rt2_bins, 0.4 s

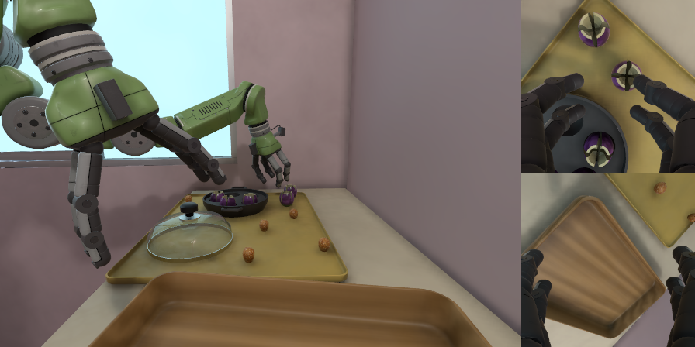R 425 -123 177, 35 13 -93, 80 47 37, 126, tips 18 -74 147, 18 74 147, -18 74 147, -18 -74 147. L 691 356 92, 31 16 -94, 44 -90 0, 49, tips 18 33 147, 18 -33 147, -18 -33 146, -18 33 147. Base. Camera 476 -438 272, 21 96 -20, 98 -21 -2

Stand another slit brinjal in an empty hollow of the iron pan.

0 128 128 128 128 128 128 0 128 128 128 128 128 128 128 128 128 128 128 128 157 122 126 127 128 145 155 128 128 128 128 128 128 128 128 128 128 128 128 128 128 128
